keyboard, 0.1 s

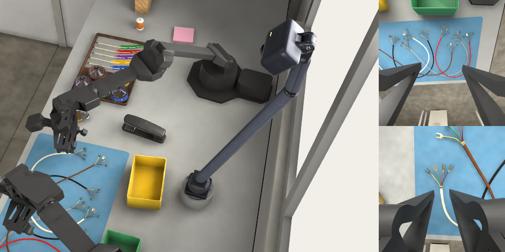R -263 1383 890, 3 100 -3, -3 -3 -100, 24. L -283 1194 555, 3 100 -1, -32 -1 -95, 66. Camera 2220, 6 81 58, 100 -8 0

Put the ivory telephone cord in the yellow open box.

R> f5
